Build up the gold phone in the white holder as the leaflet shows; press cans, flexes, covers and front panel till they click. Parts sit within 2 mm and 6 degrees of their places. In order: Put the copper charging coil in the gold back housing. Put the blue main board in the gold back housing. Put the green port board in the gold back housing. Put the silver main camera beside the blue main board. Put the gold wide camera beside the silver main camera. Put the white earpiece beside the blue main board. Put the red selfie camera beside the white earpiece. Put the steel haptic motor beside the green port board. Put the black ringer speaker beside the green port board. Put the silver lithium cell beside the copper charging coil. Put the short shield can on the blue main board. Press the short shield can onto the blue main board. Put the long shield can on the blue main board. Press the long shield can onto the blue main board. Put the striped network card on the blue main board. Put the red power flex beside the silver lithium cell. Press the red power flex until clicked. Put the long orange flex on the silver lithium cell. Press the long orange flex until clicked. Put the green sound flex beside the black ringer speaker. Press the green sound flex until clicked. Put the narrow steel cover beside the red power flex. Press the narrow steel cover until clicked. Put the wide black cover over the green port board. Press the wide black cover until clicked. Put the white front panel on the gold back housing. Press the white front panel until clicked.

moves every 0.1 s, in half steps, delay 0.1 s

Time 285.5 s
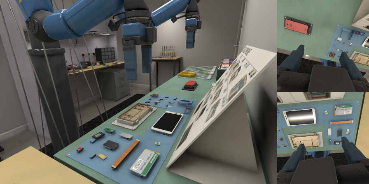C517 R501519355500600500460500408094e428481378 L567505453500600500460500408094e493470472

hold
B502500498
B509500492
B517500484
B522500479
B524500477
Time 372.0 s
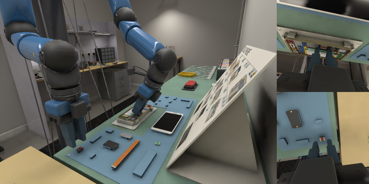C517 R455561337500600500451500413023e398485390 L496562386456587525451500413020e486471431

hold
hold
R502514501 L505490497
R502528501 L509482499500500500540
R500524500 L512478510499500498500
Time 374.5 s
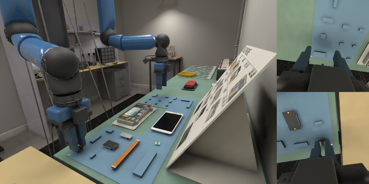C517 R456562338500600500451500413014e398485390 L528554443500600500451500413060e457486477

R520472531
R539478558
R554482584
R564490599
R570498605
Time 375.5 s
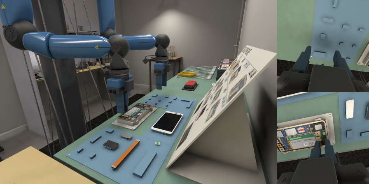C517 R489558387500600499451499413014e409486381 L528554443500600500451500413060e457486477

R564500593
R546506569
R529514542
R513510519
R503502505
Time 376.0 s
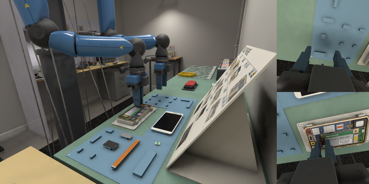C517 R498560400500600500451500413014e422485384 L529555443500600500451500413060e457486477

hold
hold
R500510500
R500518500
R500514500
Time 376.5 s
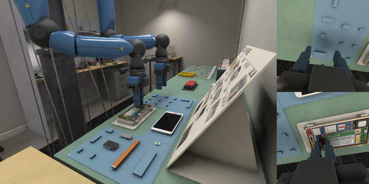C517 R498562400500600500451500413014e422485384 L528554443500600500451500413060e457486477

R498508499500500500510
R498502499500500500505
R500500500
hold
hold
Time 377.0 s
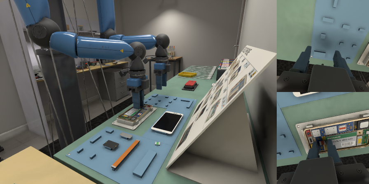C517 R498563400500600500451500413019e422485384 L528554443500600500451500413060e457486477

hold
hold
hold
R498490499
R501482498499500498481
R508486494495500490500
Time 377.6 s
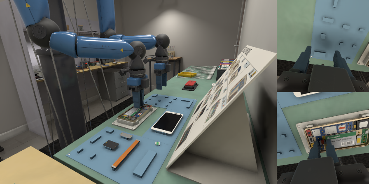C517 R498561400502600499451500413019e422485384 L528554443500600500451500413060e457486477

R515494492489498480500
R520498489486498477500
R520500489488500478500
R512502493492500485500
R502506499
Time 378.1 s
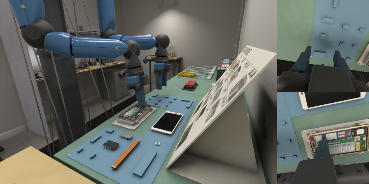C517 R503561397518598490452500412000e417486383 L528554443500600500451500413060e457486477

R500508500
R500508500
R500510500
R500514500
R498518499
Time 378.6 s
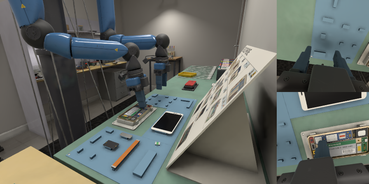C517 R503562398518598489452500412000e417485383 L528554443500600500451500413060e457486477

R498520499
R498520499
hold
hold
R496506501
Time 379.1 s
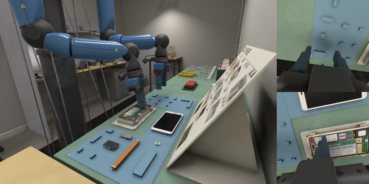C517 R503562398518598489452500412000e417485383 L528554443500600500451500413060e457486477

R492492500500500500520
R493478488499492502500
R494470471499480504500
R489478440497460510500
R485488412494442513500
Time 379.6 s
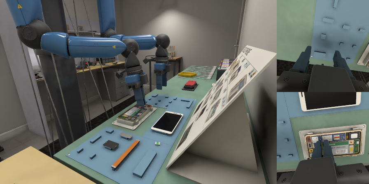C517 R501558391516598491467497406020e414486382 L529554443500600500451499413060e457486477

R484496397494430513500
R483500390494426513500
R484500388494424513500
R484500388496424513500
R484500388498424514500
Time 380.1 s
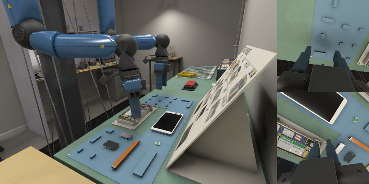C517 R496557361508600496536494407020e414486380 L528554443500600500451499413060e457486477

R484500388498424512500
R483504392499426510500
R484510401500434508500
R491516428500452506500
R495518456499470504500
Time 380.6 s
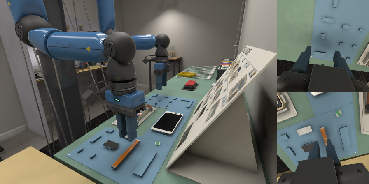C517 R491559335501600501584499445020e422484373 L528554443500600500451500413060e457486477

R498512479499486502500
R500504494499496502500
hold
R499498502498500499500
hold
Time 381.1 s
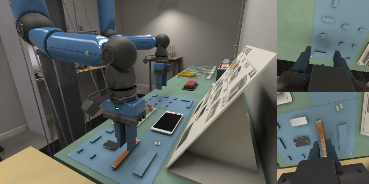C517 R491561332500600500587500451020e424484372 L528554443500600500451500413060e457486477

hold
R500516500
R502530501
R502526501
R501512498
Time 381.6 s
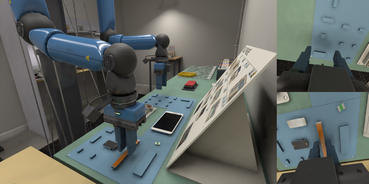C517 R491566332500600500587500451020e425484371 L528554443500600500451500413060e457486477

R500504500
hold
hold
R498500499500500500489
hold
R500500500
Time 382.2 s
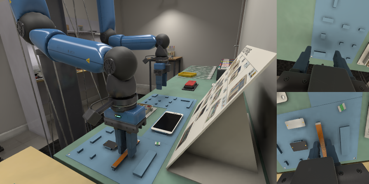C517 R491566332500600500587500451020e425484371 L528554443500600500451500413060e457486477

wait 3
R500500500500500500497
hold
hold
R500486500
R499474502
R497470516
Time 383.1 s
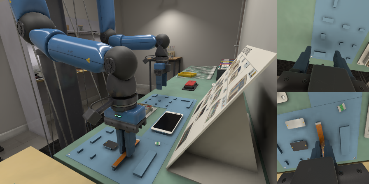C517 R491564332500600500587500451011e424484371 L528554443500600500451500413060e457486477

R498472535
R498476566
R498480596
R495490611
R495498618
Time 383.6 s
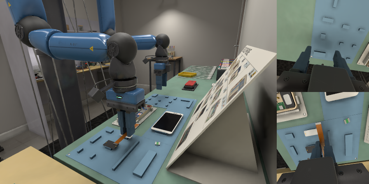C517 R491558352500600499587500451011e416486378 L528554443500600500451500413060e457486477

R495502620
R495500620
R496500616
R497502606
R497508577
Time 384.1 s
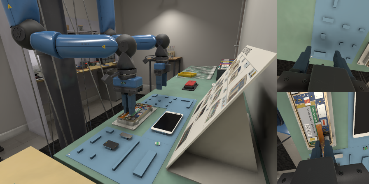C517 R490558384500600499587499451011e411486381 L528554443500600500451500413060e457486477

R498510547
R499508523
hold
hold
hold
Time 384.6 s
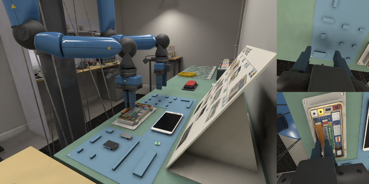C517 R490559390500600500587500451011e412486381 L528554443500600500451500413060e457486477

R500508500
R498516499
R498514499
R501508498500500500505
hold
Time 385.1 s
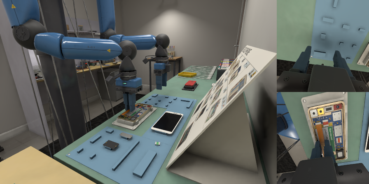C517 R490562390500600500587500451011e412486381 L528554443500600500451500413060e457486477

R500500500
hold
hold
hold
R500492500
R500488500500500500484
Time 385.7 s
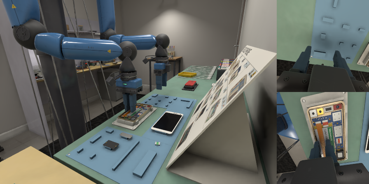C517 R490562390500600500587500451016e412486381 L528554443500600500451500413060e457486477

hold
R500502500
R500506500
R500506500
R500504500
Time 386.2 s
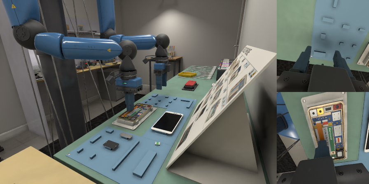C517 R490562390500600500587500451000e412486381 L528554443500600500451500413060e457486477

R500504500
hold
R499504502
R499508502
R500512500
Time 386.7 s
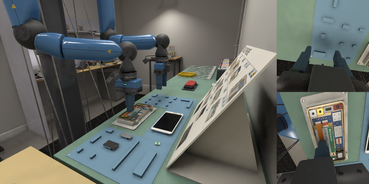C517 R490563390500600500587500451000e412486381 L528554443500600500451500413060e457486477

R500518500
R500520500
R500520500
hold
hold
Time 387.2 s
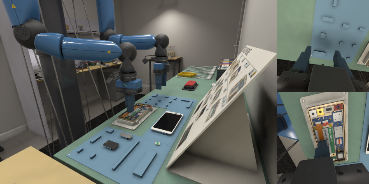C517 R490563390500600500587500451000e413486381 L528554443500600500451500413060e457486477

R500502500
R501486498500498500522
R506474487500496500500
R513470472500494500500
R525480447500490500500
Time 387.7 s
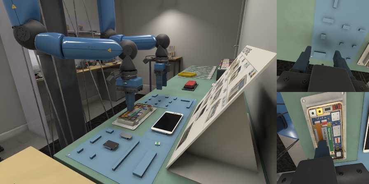C517 R491559387500600500589500454018e413486381 L529555443500600500451499413060e457486477

R536492423500486500500
R545498409500482500500
R549500402500480500500
R550500400500480500500
R549502402498480499500
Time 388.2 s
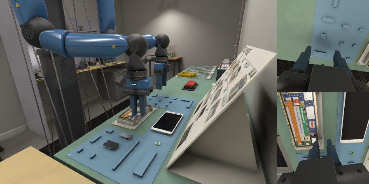C517 R501558365500600501594501467022e426484377 L528554443500600500451500413060e457486477

R545508407498480499500
R541516414498482499500
R530520436498488499500
R518520462498494499500
R509512484
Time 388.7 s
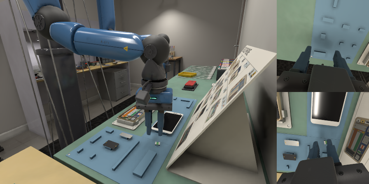C517 R511562343500600500598501482022e441479369 L528554443500600500451500413060e457486477

hold
hold
hold
R500516500
R500530500
